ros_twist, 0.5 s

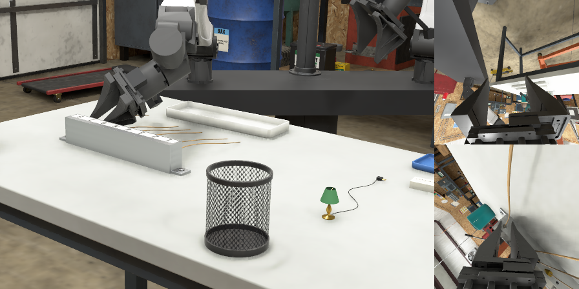R 570 -544 26, 22 -84 -50, 52 54 -66, 20. L 270 68 109, 4 -62 -78, 97 21 -13, 75. Camera 1857 -494 389, -95 13 -30, 13 99 3

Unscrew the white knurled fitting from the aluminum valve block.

right_twist: {linear: {x: -0.006, y: -0.003, z: 0.007}, angular: {x: 0.95, y: -0.96, z: 0.00}}
right_gripper: {position: 0.020}
left_twist: {linear: {x: 0.000, y: 0.000, z: 0.000}, angular: {x: 0.00, y: 0.00, z: 0.00}}
left_gripper: {position: 0.075}
